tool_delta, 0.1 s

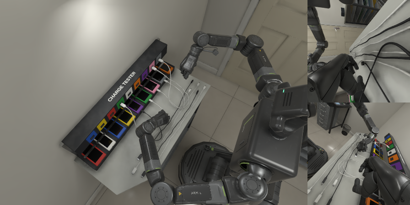R 197 888 663, 0 100 0, -56 -1 -83, 11, tips 18 28 107, 18 65 108, 6 43 74, -10 40 66, -21 40 59. L 26 1014 455, -12 71 70, -99 0 -17, 11, tips 18 -28 107, 18 -65 108, 6 -43 74, -10 -40 66, -22 -39 60. Base. Camera 1049, -1 88 48, 100 1 0

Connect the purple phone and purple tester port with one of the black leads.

R500500500500500500501t500500500i500501500m500501499r500500500l500500500 L506498500512500512499t501500500i500500500m500500499r500500499l500500500 B500500500
